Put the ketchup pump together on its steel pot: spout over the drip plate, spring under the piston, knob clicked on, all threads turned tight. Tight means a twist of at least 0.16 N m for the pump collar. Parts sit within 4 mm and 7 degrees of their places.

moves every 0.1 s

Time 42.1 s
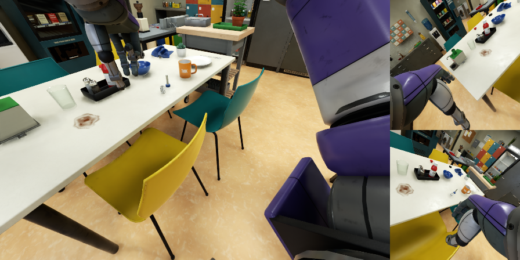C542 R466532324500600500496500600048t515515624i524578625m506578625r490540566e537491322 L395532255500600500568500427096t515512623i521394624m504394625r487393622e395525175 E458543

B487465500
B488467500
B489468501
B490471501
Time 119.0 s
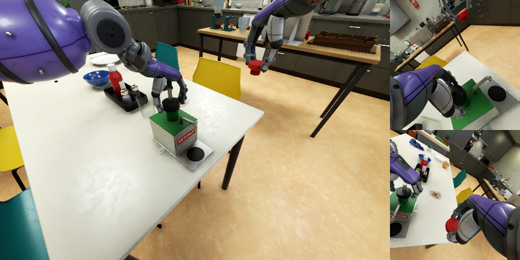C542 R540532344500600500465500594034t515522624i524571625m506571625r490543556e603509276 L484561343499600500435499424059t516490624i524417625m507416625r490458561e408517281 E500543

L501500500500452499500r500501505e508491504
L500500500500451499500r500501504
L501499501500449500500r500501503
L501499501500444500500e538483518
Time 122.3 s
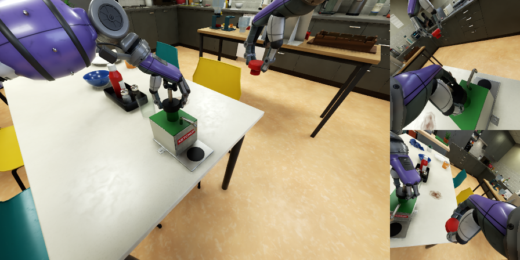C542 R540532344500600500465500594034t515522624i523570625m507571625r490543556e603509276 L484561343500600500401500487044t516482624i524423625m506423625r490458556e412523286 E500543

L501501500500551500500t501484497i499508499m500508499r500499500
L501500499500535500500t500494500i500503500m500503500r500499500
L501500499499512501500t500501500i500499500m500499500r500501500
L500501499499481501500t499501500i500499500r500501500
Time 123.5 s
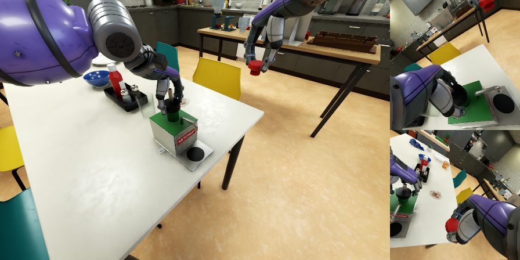C542 R540532344500600500465500594034t515522624i523570625m507571625r490543556e603508276 L484562343500600499466499406058t515490625i523417626m506417625r490460564e409515282 E500543

L501500501500448500500r500500502
L501500501501446500500e535485517
L500500500500445500500e544483518
L500500500500444500500e549484517
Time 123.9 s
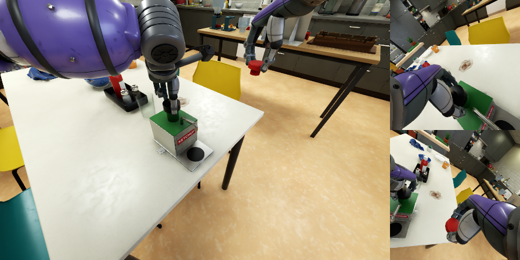C542 R540532344500600500465500594034t515522624i523570625m507571625r490543556e603508276 L484562343501600500534500406058t515490625i523417626m506417625r490460566e422510289 E500543

L500500500499443501500
L501501499499443501500e554488511
L501501499499444501500t500494500i500503500m500503500e554486506
L500499500500449501500t500497500e545493503
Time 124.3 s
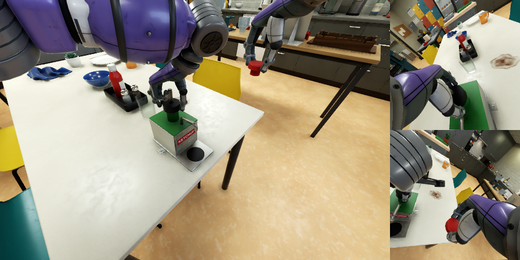C542 R540532344500600500465500594034t515522624i523570625m507571625r490543556e603509276 L484562343500600500593500462056t515489625i523418626m506417625r490460566e444505294 E500543

L501499499500467500500t500495500i500505500m500505500
L500500499499487500500t500496500i500505500m500505500
Lt500496500i500505500m500505500
Lt500501500i500505500m500505500
Lt500498500i500501500m500501500
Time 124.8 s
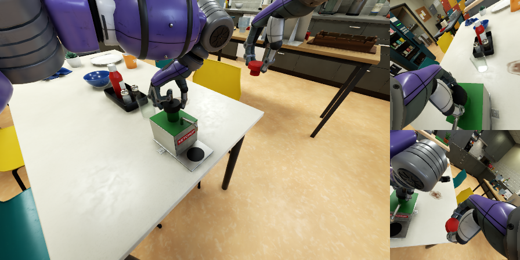C542 R540532344500600500465500594034t515522624i523570625m507571625r490543556e603509276 L484562343500600500600500492047t515486625i524424626m506424626r490460566e451506295 E500543

Rt502518496m499491497 L501501500500500500500t500489499i500504499m500504499r500500499
L501501500500505500500t501480497i499508499m500507498r500500497
L500500500500525500500t501477495i499511498m500510497
L500500501500546500500t501479496r500500497e465486491
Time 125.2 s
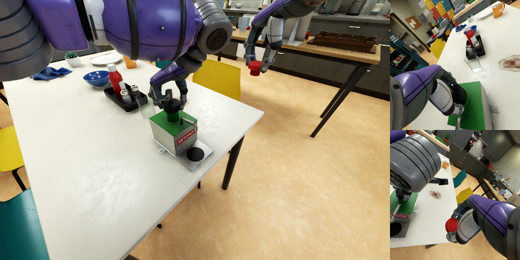C542 R540532344500600500465500594034t516522624i523571625m507571625r490543556e603509276 L484562343500600500595500468044t515483624i524423625m506424625r490459563e448505294 E500543

L499500501500555500500t501478496i499513498m500512497r500500497
L500500500500556500500t502478495
L500500500500556499500r500500497e450500485
L500500500500555499500
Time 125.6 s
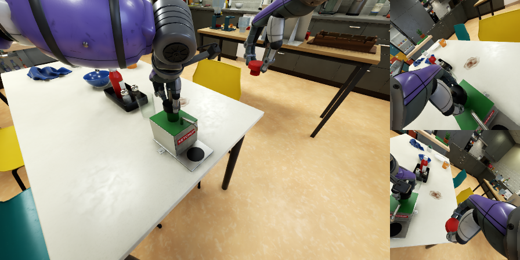C542 R540532344500600500465500594034t516522624i523571625m507571625r490543556e603509276 L484562343500600500540500408044t515483624i524424626m506424625r490459559e429502288 E500543

L500500500500555500500m500511497r500499497e454509482
L500500500500555500500
L500500500500551500500
L500500500500548499500r500499499
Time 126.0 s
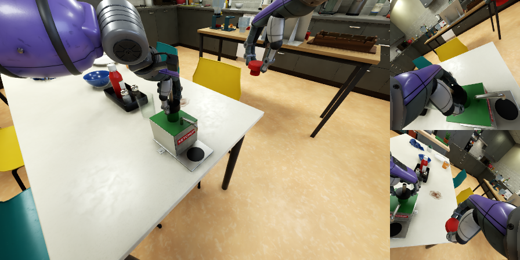C542 R540532344500600500465500594034t516522624i523571625m507571625r490543556e603509276 L484562343499600500471500404044t515483624i524424626m506424625r490458557e412508282 E500543

L500500500499547499500e484517494
L500500500500545500500
Re500500500 L500500501500546500500e501533509
L500500500500547500500e511539516
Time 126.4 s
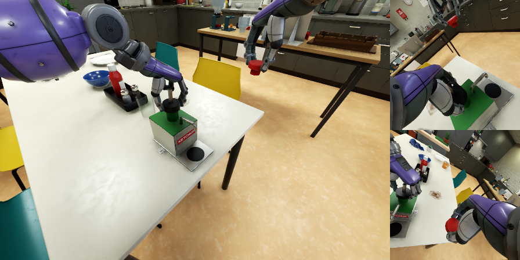C542 R540532344500600500465500594034t516522624i523571625m507571625r490543556e603508276 L484562343500600499413500451044t516483624i524424626m506425625r490458556e408518282 E500543

L499501500500550500500
L500501500500554500500
Rt500518496 L500500500500553500500t501483497i499509498m500508498r500499499
L501500500501535500500t500494500i500503500m500503500r500499500e531500515
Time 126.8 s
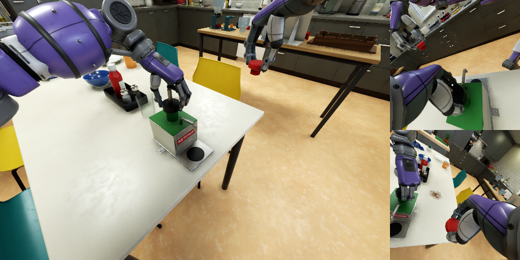C542 R540532344500600500465500594034t515522624i523571625m507571625r490543556e603508276 L484562343501600499403501523044t516484624i524424625m506424625r490457556e421527291 E500543

L500500500501510501500t500501500i500499500m500499500r500501500
L499500500500480501500t499501500i500499500r500501501
L499501500500457501500t500501500i500498500m500498500
L499500499500448500500t500502500i500498500m500498500e460488476
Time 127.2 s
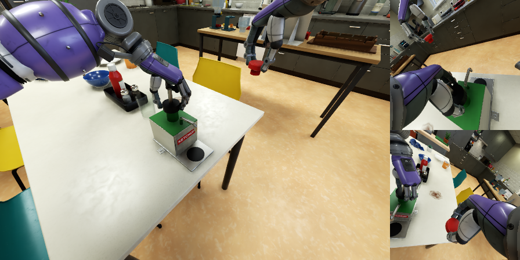C542 R540532344500600500465500594034t515522624i523570625m507571625r490543556e603509276 L484562343499600500401499486049t515486625i524422626m506422626r490458557e416526288 E500543

L500499499501449500500t500505500i500494500m500494500r500500501
L500500500501450499500m500494500r500501505
L501501500501451499500t500502500m500496500r500501505
L501499500500453499500i499499500m500499500r500501506
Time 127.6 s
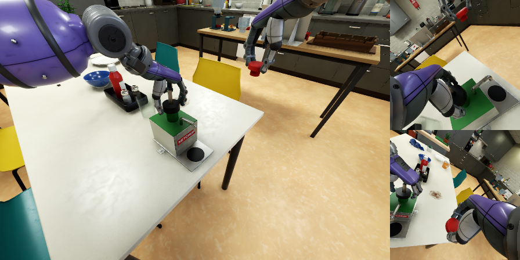C542 R540532344500600500465500594034t515522624i523570625m507571625r490543556e603509276 L484563343499600500435499424059t515490625i524416626m506416625r490459562e407519282 E500543

L501499500500452499500r500501505e509491505
L500500500500451500500
L500500500500449500500
L501499500500445500500e536486518
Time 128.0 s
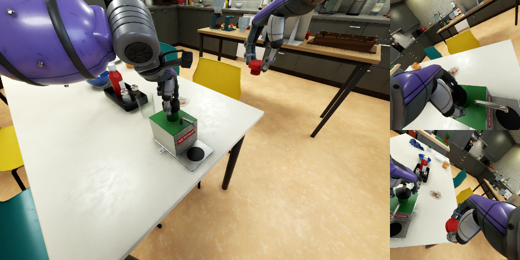C542 R540532344500600500465500594034t515522624i523570625m507571625r490543556e603508276 L484562343500600499504499400058t515490625i523416626m506416625r490460566e414514285 E500543

L501500500500444500500e545484519
L501500500500443500500e549484517
L500501500499443501500e552488515
L500500500499445501500t500498500i500503500m500502500e553488511
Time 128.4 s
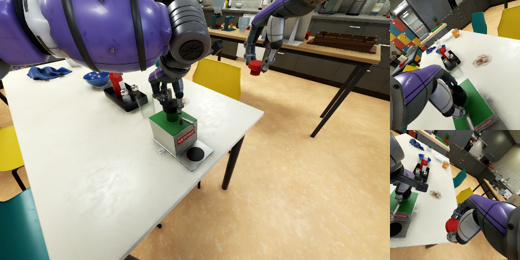C542 R540532344500600500465500594034t515522624i523570625m507571625r490543556e603509276 L484562343501600500577499436058t515490625i523416626m506416625r490460566e433509292 E500543

L501500499499444501500t500496500i500501500e552490507
L501500499500449501500t500490499i500504499m500505499r500500498e547494504
L500500499500468501500t500496500i500504500m500505500r500500501
L500500500500486500500t500496500i500505500m500505500r500500501e514497500
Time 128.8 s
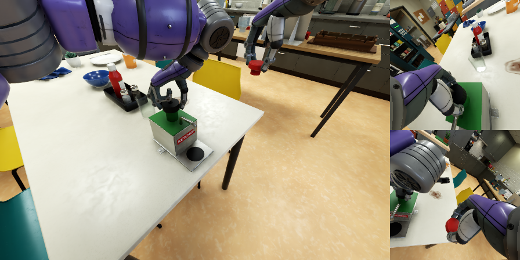C542 R540532344500600500465500594034t515522624i523570625m507571625r490543556e603508276 L484562343500600500600500491048t515484624i523421625m506421625r490460566e451506294 E500543

Lt500502500i500505500m500499500
Li500501500
Lt501492499i500503500m500504499r500500499
Lt501483497i499507499m500509498r500500497
